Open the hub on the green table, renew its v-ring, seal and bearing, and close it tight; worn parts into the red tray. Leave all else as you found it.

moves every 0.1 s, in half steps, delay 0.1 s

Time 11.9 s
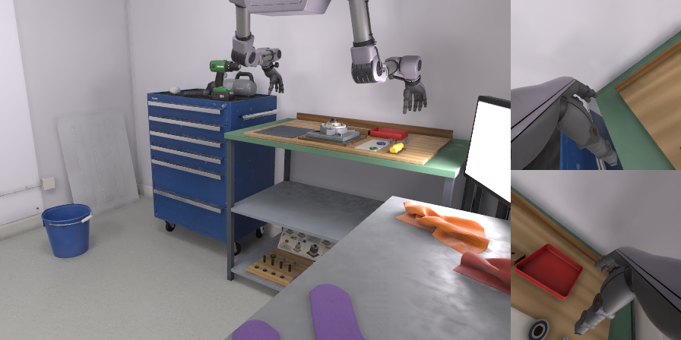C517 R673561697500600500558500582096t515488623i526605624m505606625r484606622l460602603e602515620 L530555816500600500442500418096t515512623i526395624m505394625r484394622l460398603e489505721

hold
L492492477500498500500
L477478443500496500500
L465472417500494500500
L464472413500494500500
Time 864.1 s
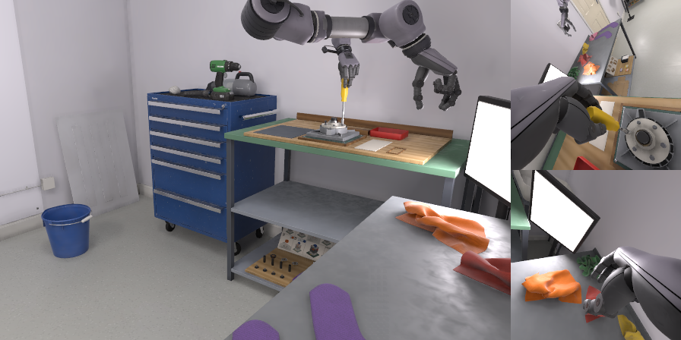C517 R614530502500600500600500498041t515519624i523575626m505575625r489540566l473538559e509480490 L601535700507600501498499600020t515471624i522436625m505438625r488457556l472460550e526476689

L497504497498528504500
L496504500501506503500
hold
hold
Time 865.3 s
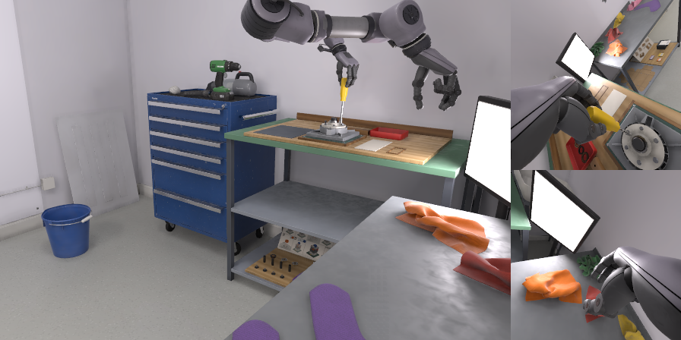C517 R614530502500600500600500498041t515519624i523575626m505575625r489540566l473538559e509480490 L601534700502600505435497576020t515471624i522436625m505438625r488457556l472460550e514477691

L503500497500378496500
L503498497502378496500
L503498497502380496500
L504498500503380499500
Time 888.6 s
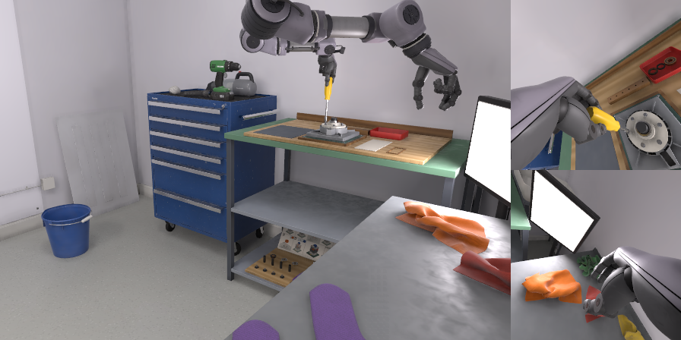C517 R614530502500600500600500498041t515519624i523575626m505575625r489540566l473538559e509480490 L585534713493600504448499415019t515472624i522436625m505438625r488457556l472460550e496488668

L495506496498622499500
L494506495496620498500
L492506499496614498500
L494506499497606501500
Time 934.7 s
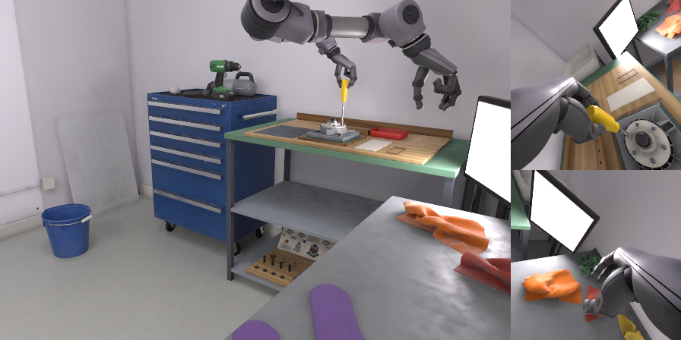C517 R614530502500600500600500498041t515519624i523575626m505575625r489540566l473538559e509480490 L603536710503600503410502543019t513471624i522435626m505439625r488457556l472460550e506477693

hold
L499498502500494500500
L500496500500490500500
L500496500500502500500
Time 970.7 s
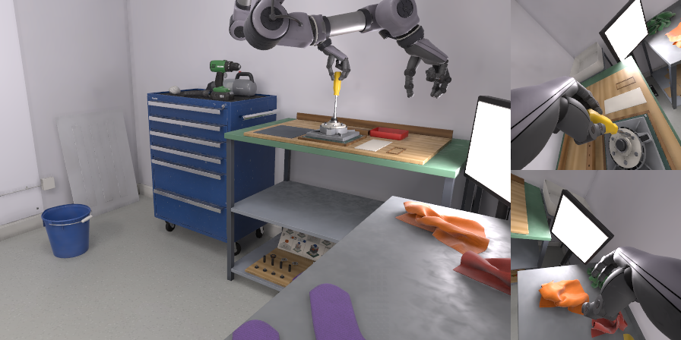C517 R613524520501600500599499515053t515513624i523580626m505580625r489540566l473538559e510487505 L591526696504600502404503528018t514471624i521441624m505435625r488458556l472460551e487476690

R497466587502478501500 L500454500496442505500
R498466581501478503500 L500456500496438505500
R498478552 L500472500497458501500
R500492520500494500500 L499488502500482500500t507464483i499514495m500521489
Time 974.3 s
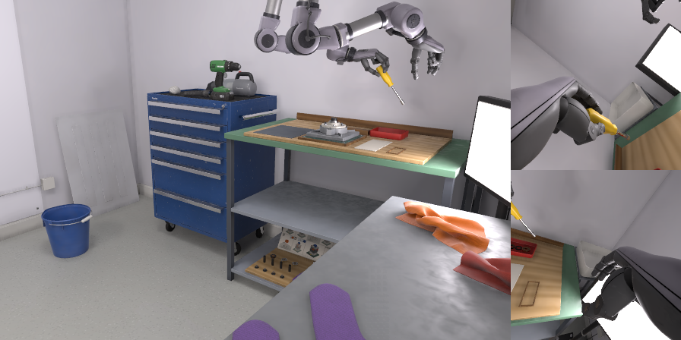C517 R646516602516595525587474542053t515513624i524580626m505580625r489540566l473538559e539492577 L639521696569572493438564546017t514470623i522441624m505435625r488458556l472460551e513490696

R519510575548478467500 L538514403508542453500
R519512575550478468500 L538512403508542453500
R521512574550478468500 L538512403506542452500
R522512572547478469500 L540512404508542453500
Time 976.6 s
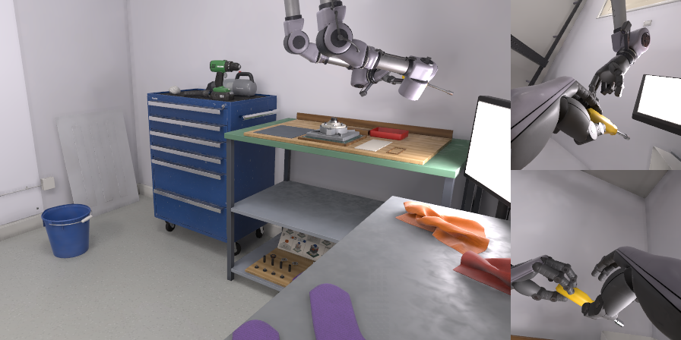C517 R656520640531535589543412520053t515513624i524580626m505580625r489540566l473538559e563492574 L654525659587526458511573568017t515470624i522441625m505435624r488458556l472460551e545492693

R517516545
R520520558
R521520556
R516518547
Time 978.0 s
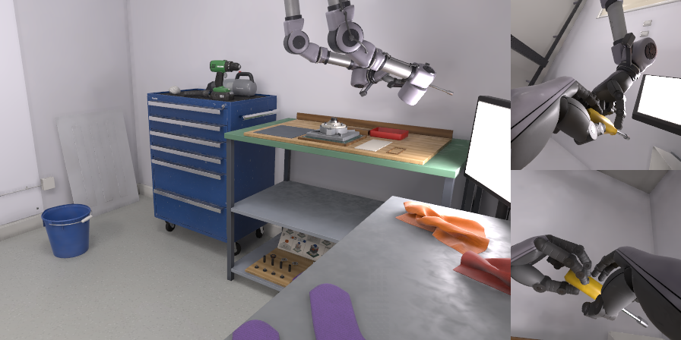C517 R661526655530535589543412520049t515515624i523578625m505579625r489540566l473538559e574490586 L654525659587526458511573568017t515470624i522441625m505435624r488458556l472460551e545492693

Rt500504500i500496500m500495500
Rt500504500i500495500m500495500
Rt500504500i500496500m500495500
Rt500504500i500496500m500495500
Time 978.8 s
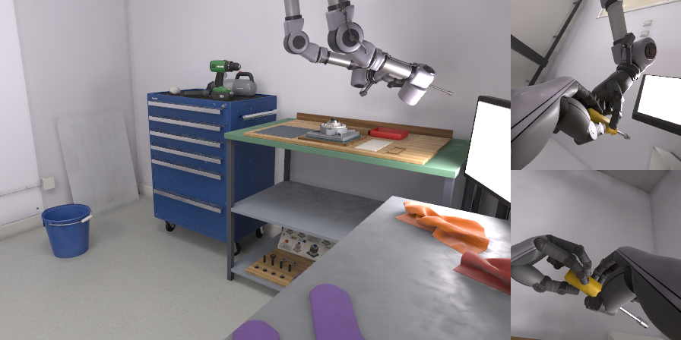C517 R661526655531535589543412520026t515525624i522567625m505566626r489540566l473538559e574490586 L654525659587526458511573568017t515470624i522441625m505435624r488458556l472460551e545492693

Rt500506499i500498500m500497499
Rt502522493i499491497m500490496r500500498l500500498
Rt504536486i499484494m500483493r500500497
Rt505539483i498481493m500481491r500500497l500500497
Ri498480493m500480491r500500497
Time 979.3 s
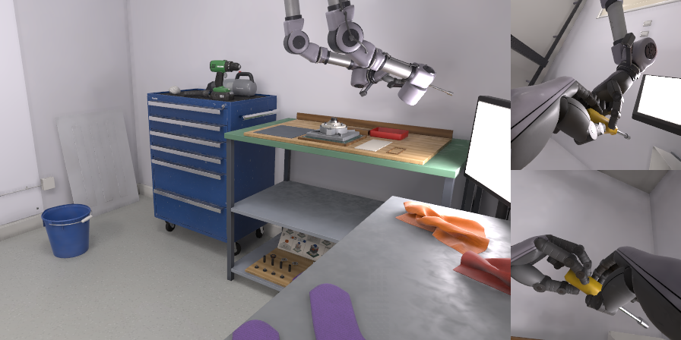C517 R661526655530535589543412520022t515528624i522565625m505565625r489540564l473538557e574490586 L654525659587526458511573568017t515470624i522441625m505435624r488458556l472460551e545492693

Rr500500497l500500498
Rr500500497l500500498
Rt505538483r500500497l500500498
hold
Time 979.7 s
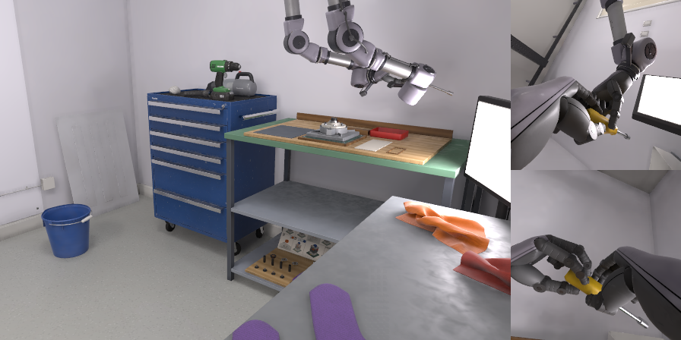C517 R661526655530535589543412520022t515528624i522565625m505564625r489541560l473538554e574490586 L654525659587526458511573568017t515470624i522441625m505435624r488458556l472460551e545492693

Rr500501497l500501498
hold
Lt503472489i499511495m500518491
Rr500501499l500501499 Lt501489497i500504499m500507497
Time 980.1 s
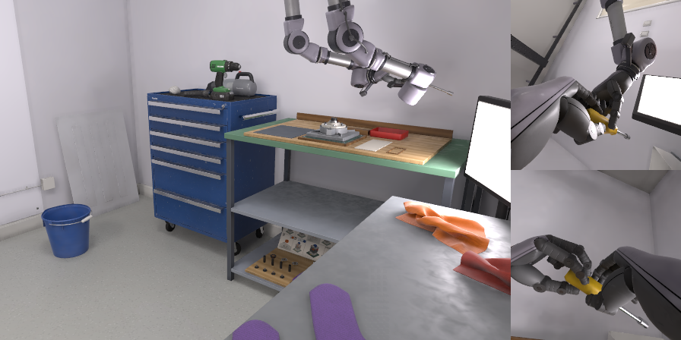C517 R661526655530535589543412520022t515528624i522565625m505565625r488541557l473539552e574490586 L654525659587526458511573568017t515470624i522441625m505435624r488458556l472460551e545492693

Lt500501500i500499500m500500501
Lm500499500
Li500499500
Lt500500499i500499500m500499499
Lt500501500i500497500m500498500
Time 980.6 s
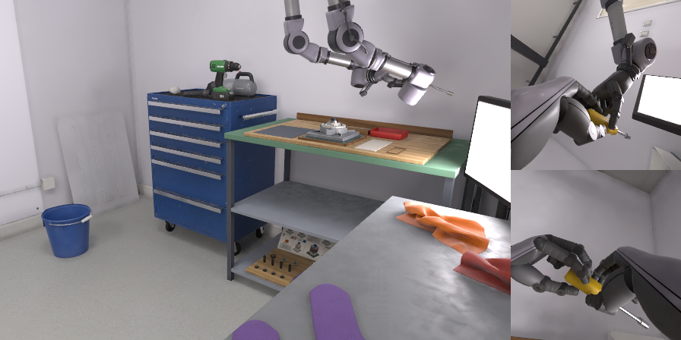C517 R661526655530535589543412520022t515528624i522565625m505564625r488542556l472539551e574490586 L654525659587526458511573568022t514473624i522439625m505433625r488458556l472460551e545492693

Lt501506500i501491500m500493500r500501502l500501502
Lt501509500i501486500m500490500r500501505l501502505
Lt501510500i501487500m500489500r500501505l501503506
Lt500509500i501490500m500490500r500501506l500501505
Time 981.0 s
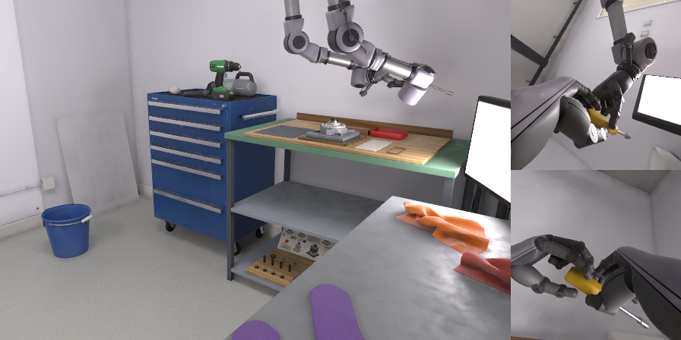C517 R661526655530535589543412520022t515527624i522564625m505564625r488542556l472539551e574490586 L654524659587526458511573568039t515480624i523427625m505424625r488459559l473462554e545492693

Lt500505501m500495501r500501505l500500503
Lm500499501r500501504l500500502
Lm500502500
Lr500500501l500500501
hold
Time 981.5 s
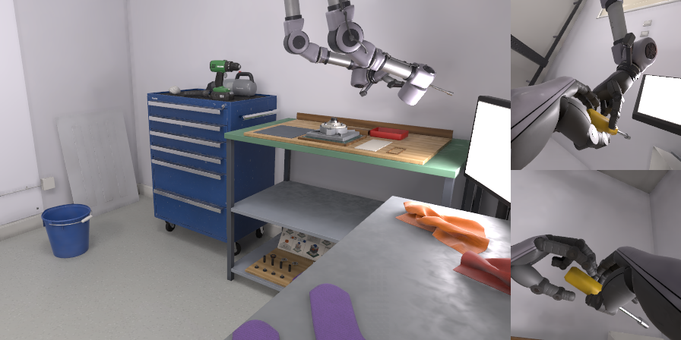C517 R661526655531535589543412520022t515527624i522564625m505564625r488542556l472539551e574490586 L654525659587526458511573568052t515487625i523420625m505419625r489460566l473462559e545492693

hold
L502496501483494512500
L503492503467488524500
L501492503460486530500
L501492503462486526500
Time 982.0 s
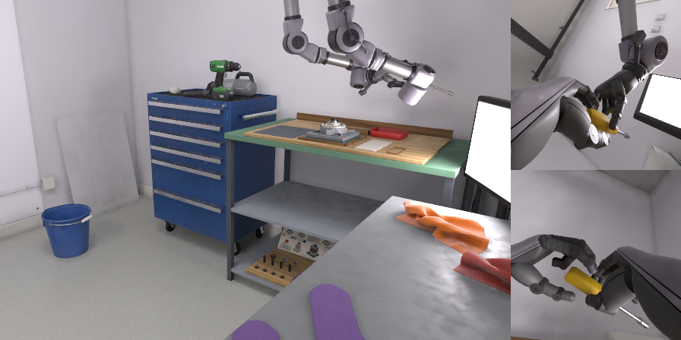C517 R661526655530535589543412520022t515527624i522564625m505564625r488542556l472539551e574490586 L654524659586529458501581559052t515487625i523420625m505419625r489460566l473462559e543492692

L501494503477492516500
hold
hold
hold
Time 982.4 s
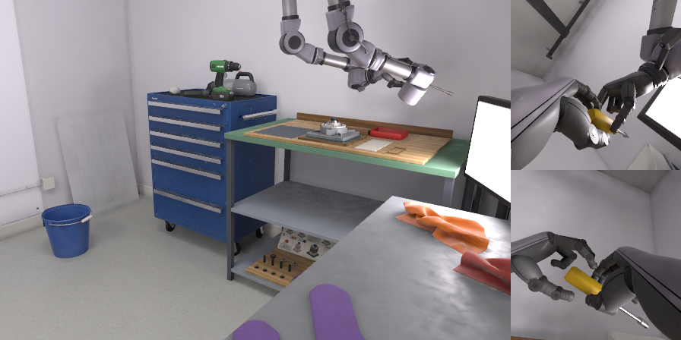C517 R661526655530535589543412520022t515527624i522564625m505564625r488542556l472539551e574490586 L654523659585533458487589544052t515487625i523420625m505419625r489460566l473462559e540492690

L499502502t500498499i500501500m500501500
L501502503t500495499i500504500m500505500
Lt500495500
Lt500496500i500504500m500505500
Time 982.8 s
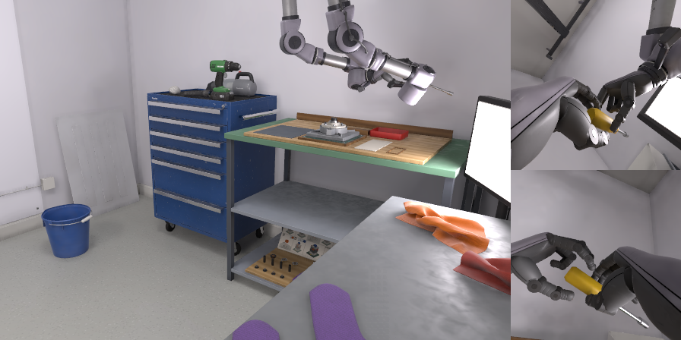C517 R661526655531535589543412520022t515527624i522564625m505564625r488542556l472539551e574490586 L654523660585533458487589544046t515484624i523423625m505422625r489460566l473462559e540492691

Lt500497500i500504500m500505500
Lt500497500i500504500m500505500
Lt500497500i500504500m500505500
Lt500497500i500504500m500505500
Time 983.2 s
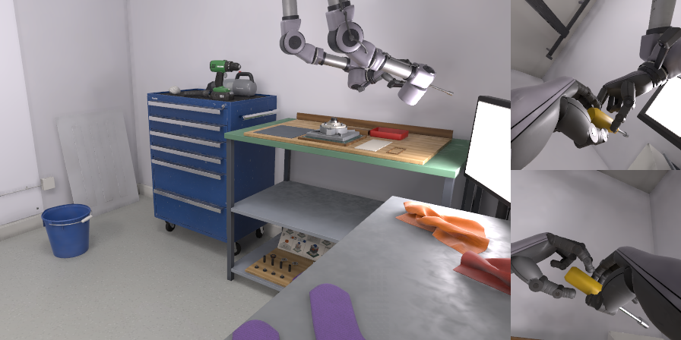C517 R661526655531535589543412520022t515527624i522564625m505564625r488542556l472539551e574490586 L654523660585533458488589544037t515480624i523428625m505429625r489460566l473462559e540492691

Lt500497500i500503500m500505500
Lt500497500i500503500m500505500
Lt500496500i500503500m500505500
Lt500496500i500503500m500505500
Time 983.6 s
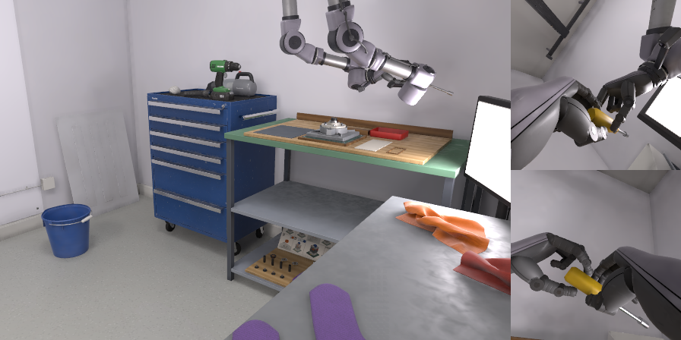C517 R661526655531535589543412520022t514527624i522564625m505564625r488542556l472539551e574490586 L654523660585533458488589544028t515476624i522432625m505434625r489460566l473462559e540492691

Rt506539482i498480492r500501500l500501499 Lt500501500i500503500m500499500
Li500503500
Li500503500
Lt500496499i500501500m500502499
Lt501481496i499507498m500510497r500500498l500500499
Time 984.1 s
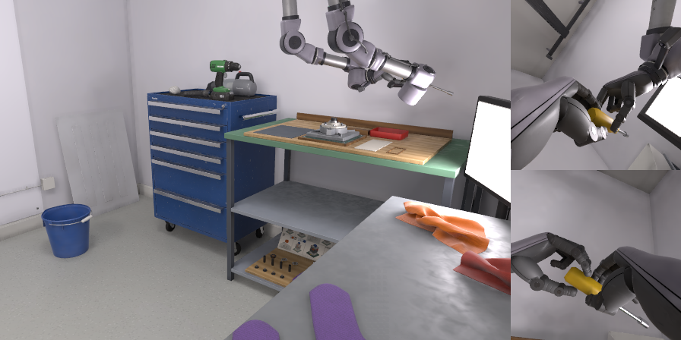C517 R661526655531535589543412520022t514527624i522564625m505564625r488543556l472540551e574490586 L654523660585533458488589544027t515477624i522435625m505434625r489460566l473462559e540492691

Lt503467488i499514495m500516493r500500497l500500497
Lt504462484i498519493m500518492r500500497
Lt505464484m500518491r500500497l500500498
Lt505464484i498521492m500519491r500500497l500500498
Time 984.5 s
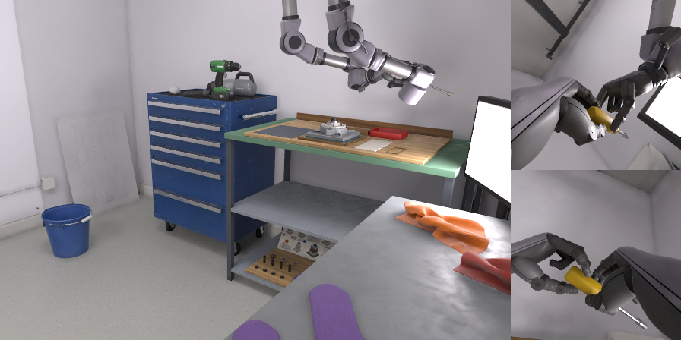C517 R661526655530535589543412520022t515527624i522564625m505564625r488543556l472540551e574490586 L654523660585533458487589544020t514471624i522436625m505437625r489460563l473462557e540492691

Rt504525492i499488496m500489496 Lr500500497l500500498
Rt501504499i500498499m500498499 Lr500499497l500500498
Rt500499500i500501500m500501500
Lr500499498l500499498
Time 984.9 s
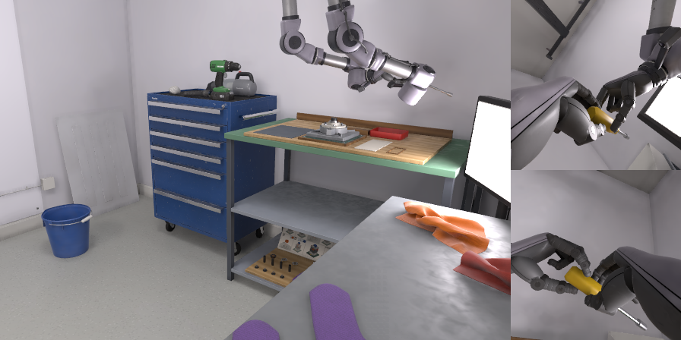C517 R661526655530535589543412520024t515525624i522565625m505564625r488543556l472540551e574490586 L654523660585533458487589544020t514471624i522436625m505437625r488459559l473462554e540492691

Ri500501500m500501500
Rt500500499i500501500m500501500 L500498500498500499500r500499498l500499498
Rt500497499i500504500m500504500
Rt500494500i501508500m500507500r500498504l500498503
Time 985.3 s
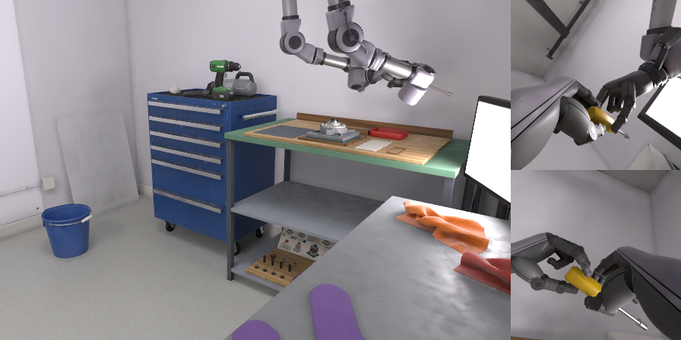C517 R661526655531535589543412520027t515524624i522566625m505566625r488543556l472540551e574490586 L654523660585532458488589543020t514471624i522436625m505437625r488458557l473461552e540492691

Rt500492500i501510500m500510500r500499505l500499504 Lr500499499l500499499
Rt500491500i501511500m500511500r500499505l500499505
Rt500494500i501507500r500499505l500499505
Ri500503500r500499504l500499504
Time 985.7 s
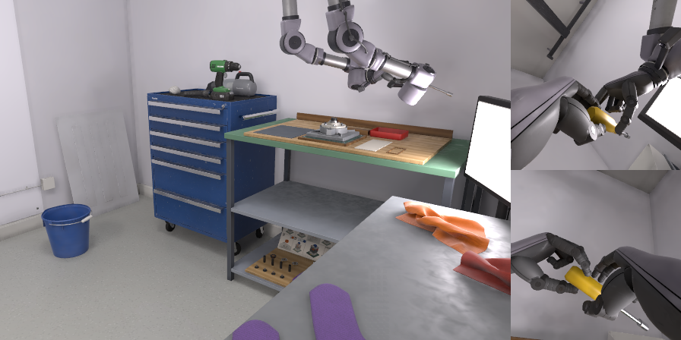C517 R661526655531535589543412520049t515515624i523579625m505578625r488542561l473539555e574490586 L654523660585532458488589543020t515471624i522436625m505437625r488457555l472460551e540492691

Rr500499504l500499503
hold
hold
hold
B498498500
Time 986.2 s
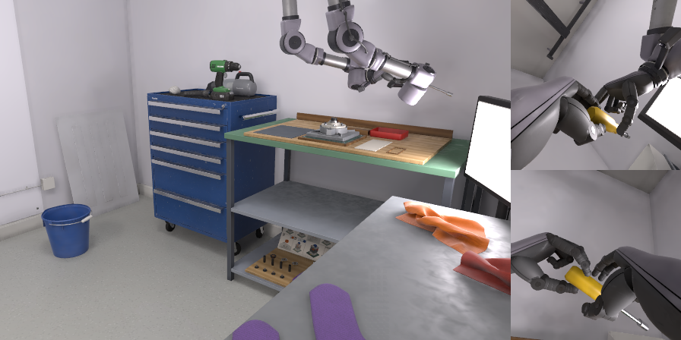C517 R661526655531535589543412520053t515513624i524580625m505580625r489540566l473538559e574490586 L654523660585532458488589543020t515471624i522436625m505437625r488457555l472460551e540492691

B493492500
B484482500
B475471500
R497502497 B468462500
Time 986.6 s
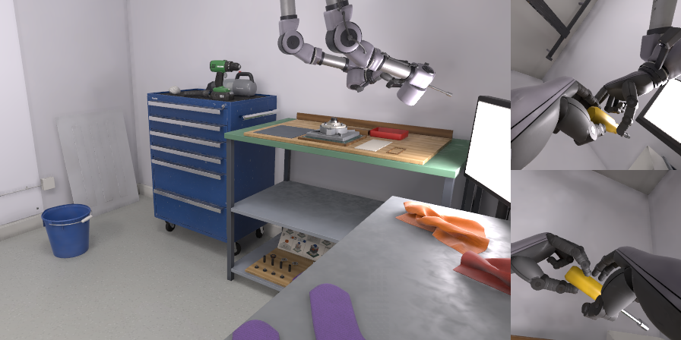C517 R658525650531535589543412520052t515513624i524580625m505580625r489540566l473538559e571490582 L651523654585532458488589543020t515471624i522436625m505437625r488457555l472460551e538492687

Lt506464484 B463456499
B460453499
B460453500
B461454500
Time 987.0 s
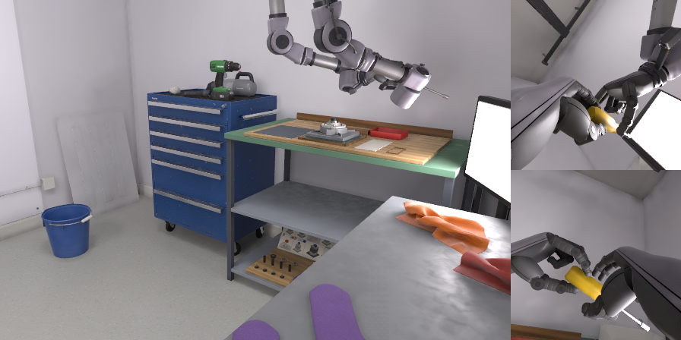C517 R645526629531535589543412520052t515513624i524580625m505580625r489540566l473538559e559490562 L638523633585532458488589543020t515471624i522436625m505437625r488457555l472460551e526492667

B465459500
B471466499
B479476500
B489487500
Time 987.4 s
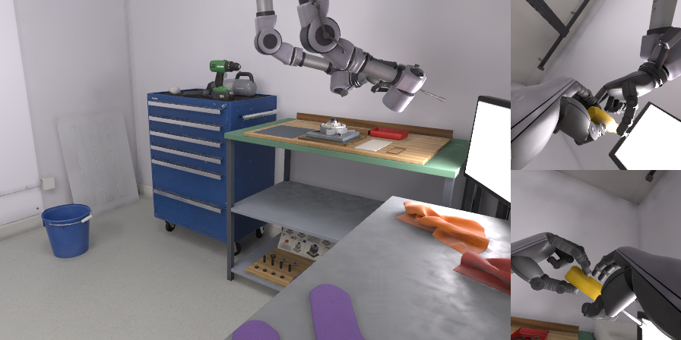C517 R634526609531535589543412520052t515513624i524580625m505580625r489540566l473538559e547490542 L627523614585532458488589543020t515471624i522436625m505437625r488457555l472460551e514492647

hold
hold
hold
hold
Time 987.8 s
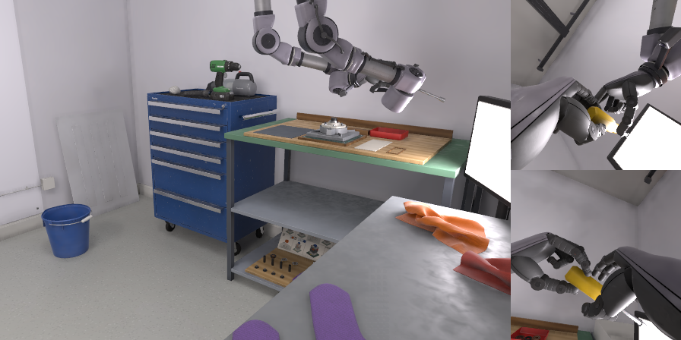C517 R633525608531535589543412520052t515513624i524580625m505580625r489540566l473538559e545490538 L626523612585532458488589543020t515471624i522436625m505437625r488457555l472460551e512492643

hold
hold
R490488469
R479476440
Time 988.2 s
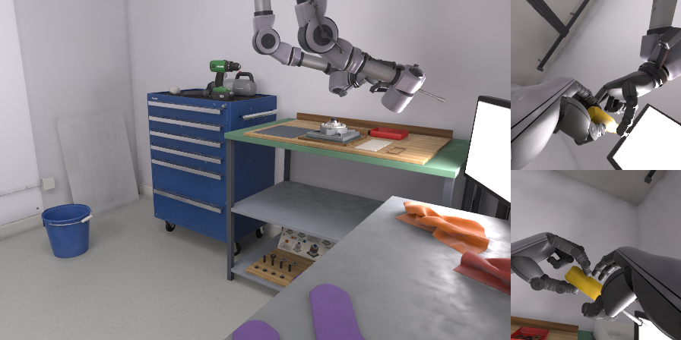C517 R633525607531535589543412520052t515513624i524580625m505580625r489540566l473538559e545490539 L626523612585532458488589543020t515471624i522436625m505437625r488457555l472460551e512492644

R472474426
R476474427499502502500 L497500507501498503500
R479486416488510512500 L489496543500490515500
R481502408477520522500 L475492579500482529500
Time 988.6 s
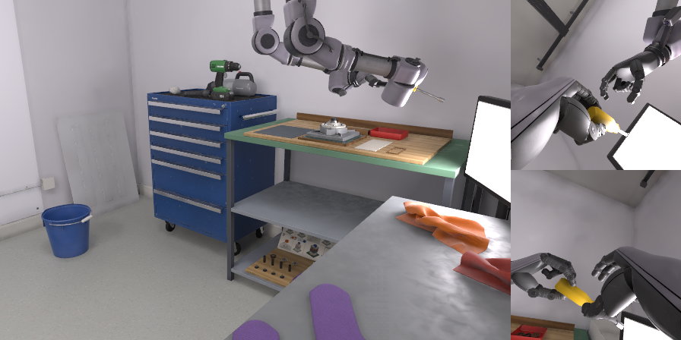C517 R628520591531537587545413521052t515513624i524580625m505580625r489540566l473538559e535492527 L625523614584534459485589543020t515471624i522436625m505438625r488457555l472460551e511492644

R480510403471526529500 L468490600499476535500
R484508400471528531500 L468486604499474537500
R485508399471528531500 L470486605499474537500
R486508401470528528500 L471486603500474538500
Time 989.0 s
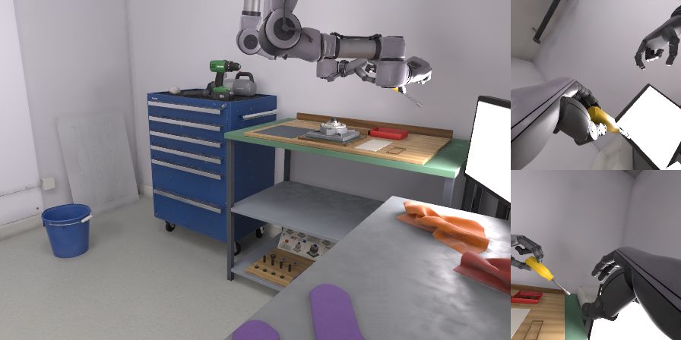C517 R624522570535561571566430528052t515513624i524580625m505580625r489540566l473538559e518490513 L619522635578555471457582538020t515471624i522436625m505438625r488457555l472460551e496492651

R487508399470530528500 L472486606500472538500
R488508400470530528500 L472486604501472536500
R488510400469528530500 L472488604501472536500
R489512403467528529500 L472488604501472536500
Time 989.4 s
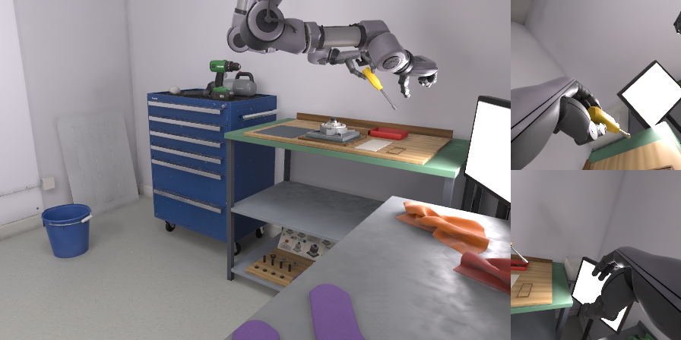C517 R621525547531581549584452526052t515513624i524580625m505580625r489540566l473538559e507487506 L612520657564575484430566528020t515471624i522436625m505438625r488457555l472460551e487489657

R488514400467528529500 L474488605501472536500
R487514399467530529500 L473490608500472538500
R489514398467530529500 L474490605500474538500
R489516398468528532500 L473490607502474538500
